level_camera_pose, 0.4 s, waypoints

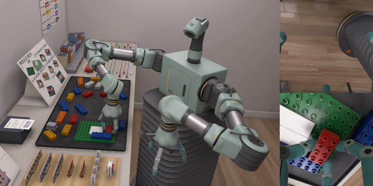R -84 808 1087, -3 100 1, 100 3 -4, 38, tips 0 -29 147, 22 13 145, -22 14 145. L 144 710 782, 0 100 0, -55 0 83, 142, tips 0 82 147, 71 -41 147, -71 -41 147. Base. Camera 843, 4 48 88, 100 -8 0
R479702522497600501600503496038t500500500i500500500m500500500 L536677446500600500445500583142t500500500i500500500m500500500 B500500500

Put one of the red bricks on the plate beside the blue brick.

R479703522497600500600503496047t500495500i505502500m495503500 L536678445
